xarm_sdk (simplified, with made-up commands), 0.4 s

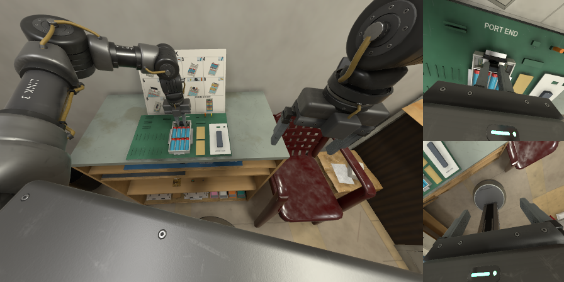R 337 -146 1171, 0 0 -100, 0 -100 0, 110. L 554 258 925, 0 0 -100, 25 -97 0, 20. Base. Camera 121 15 1430, 57 12 -81, 21 -98 0
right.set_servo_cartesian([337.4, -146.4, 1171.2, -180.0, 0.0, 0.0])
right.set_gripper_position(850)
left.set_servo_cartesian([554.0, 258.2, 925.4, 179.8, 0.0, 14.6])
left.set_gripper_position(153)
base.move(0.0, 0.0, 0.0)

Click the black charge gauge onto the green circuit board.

right.set_servo_cartesian([337.3, -146.4, 1171.2, -180.0, 0.0, 0.0])
left.set_servo_cartesian([554.1, 258.2, 916.3, 179.8, -0.3, 14.9])
left.set_gripper_position(91)
